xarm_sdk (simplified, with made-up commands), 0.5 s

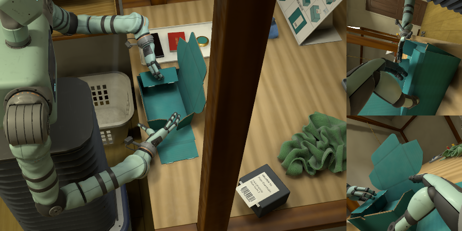R 390 -29 861, 0 99 -12, 98 2 17, 81, tips 12 -26 95, 20 109 93, 3 117 96. L 432 173 876, 47 -29 -83, 11 96 -27, 48, tips 13 -9 104, 19 -69 105, 4 -70 105. Base. Camera 309 -953 2082, 9 60 -79, 99 -17 -1
right.set_servo_cartesian([389.9, -28.6, 861.5, 124.3, -77.8, 146.1])
right.set_gripper_position(850)
right.move_thumb(11.7, -25.6, 95.5)
right.move_index(20.5, 108.9, 93.1)
right.move_middle(3.0, 117.2, 95.5)
left.set_servo_cartesian([432.3, 173.0, 875.6, -162.1, 28.9, -177.8])
left.set_gripper_position(505)
left.move_thumb(12.7, -8.7, 104.2)
left.move_index(18.6, -68.6, 105.3)
left.move_middle(3.6, -69.9, 104.8)
base.move(0.0, 0.0, 0.0)

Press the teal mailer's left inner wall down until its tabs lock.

right.set_servo_cartesian([389.9, -28.8, 861.2, 124.1, -77.7, 146.3])
right.move_index(21.0, 111.7, 90.3)
right.move_middle(3.5, 117.2, 95.6)
left.set_servo_cartesian([431.2, 173.6, 874.1, -162.2, 28.9, -177.8])
left.set_gripper_position(517)
left.move_thumb(12.6, -9.0, 104.2)
left.move_index(16.6, -71.6, 105.3)
left.move_middle(3.6, -70.0, 104.8)
base.move(-0.1, 0.0, 0.0)
